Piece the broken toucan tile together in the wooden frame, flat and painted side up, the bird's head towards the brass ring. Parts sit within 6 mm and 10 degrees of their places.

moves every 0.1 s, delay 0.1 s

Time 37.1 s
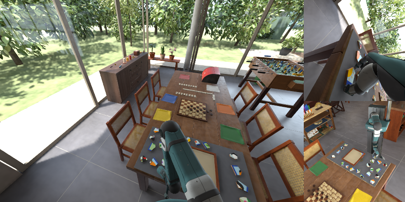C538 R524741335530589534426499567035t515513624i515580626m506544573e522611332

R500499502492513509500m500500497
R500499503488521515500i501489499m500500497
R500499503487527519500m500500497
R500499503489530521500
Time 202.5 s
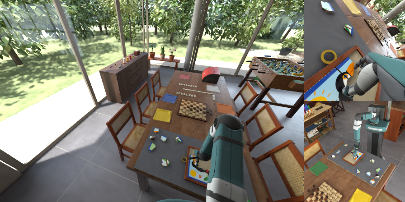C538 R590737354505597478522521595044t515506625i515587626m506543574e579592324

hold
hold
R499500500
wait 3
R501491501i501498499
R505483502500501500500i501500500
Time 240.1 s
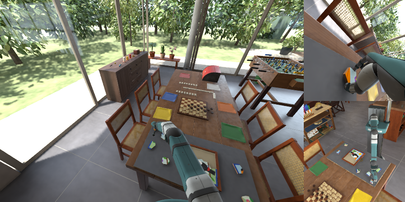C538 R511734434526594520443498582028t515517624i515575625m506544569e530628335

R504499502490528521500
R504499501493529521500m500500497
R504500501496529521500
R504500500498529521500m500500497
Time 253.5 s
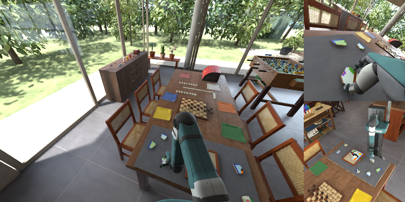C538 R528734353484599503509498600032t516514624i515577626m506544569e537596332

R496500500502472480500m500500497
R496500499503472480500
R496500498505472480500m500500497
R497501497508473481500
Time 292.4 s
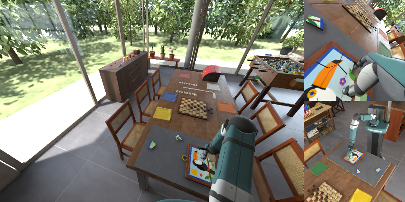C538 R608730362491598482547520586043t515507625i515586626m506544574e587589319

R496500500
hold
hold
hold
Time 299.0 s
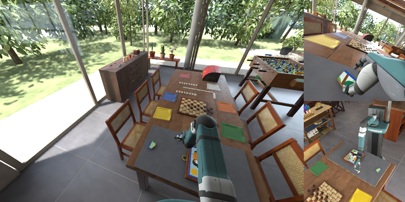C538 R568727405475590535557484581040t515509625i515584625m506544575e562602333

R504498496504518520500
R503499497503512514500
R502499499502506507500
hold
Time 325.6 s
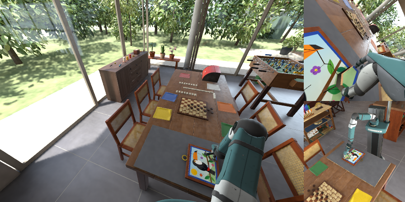C538 R626726361518598491536502593050t515504624i516591626m506545562e593590315

R500508500t501508500i500492500
R500507500t500503500i500497500
R500505500t500499500i500501500
Rt500497500i500503500
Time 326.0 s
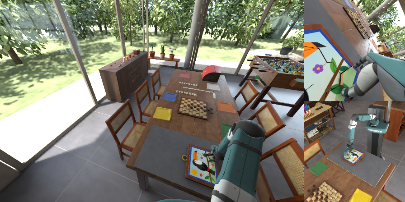C538 R626729361518598491536502593051t515503624i515592625m506545562e594592316

Rt500495500i500505500
Rt500494500m500500501
Rt500496500i500501500m500499505
Rm500498507
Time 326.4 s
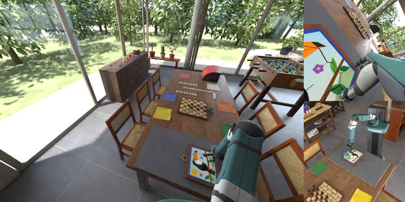C538 R626730362518598491536502593059t515497624i515597625m506545563e594593316

Rm500498508
R500498500m500500506
R500490500i500501500m500500504
R500482499500501501500
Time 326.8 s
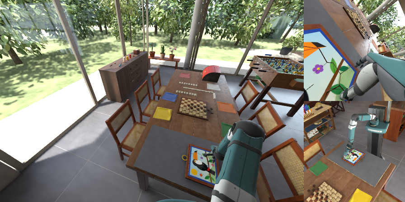C538 R626729361518598491536502593059t515496624i515596625m506543572e594593316

R503479495499505504500m500500502
R506478490497509508500
R510472485494515513500
R513464480491519517500
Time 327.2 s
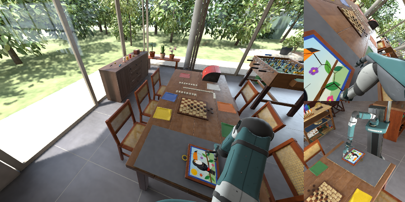C538 R627720358508599487544508589059t515496624i515597625m506543574e593585312

R515460477490522518500
R515460476490523518500
R514462477490523516500
R513465479491521514500
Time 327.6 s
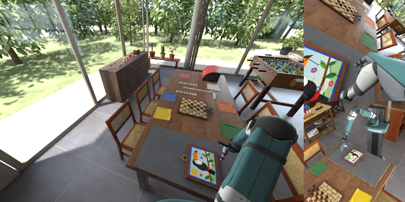C538 R631704349478595477565532569059t515496624i515597625m506543574e593573303

R511473483493516511500
R508482487494512508500
R504491493
hold
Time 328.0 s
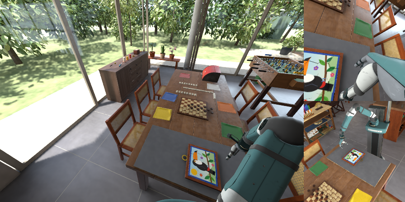C538 R634693342459588475572548550059t515496624i515597625m506543574e594568297

R501499500500500500500
R501500500
hold
hold
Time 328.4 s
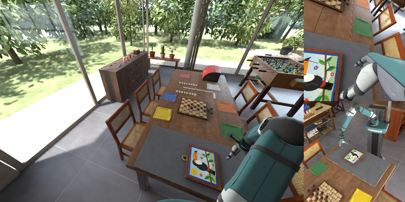C538 R635693342459588475572548550059t515496624i515597625m506543574e594568296

hold
hold
hold
hold
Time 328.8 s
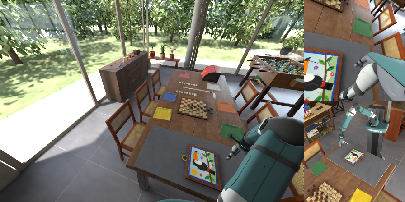C538 R635693342459588475572548550059t515496624i515597625m506543574e594568296

hold
hold
hold
hold
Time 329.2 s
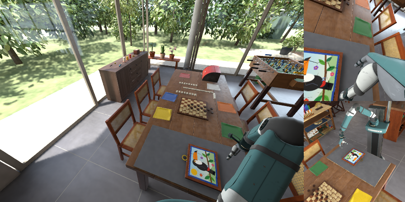C538 R635693342459588475572548550059t515496624i515597625m506543574e594568296

done
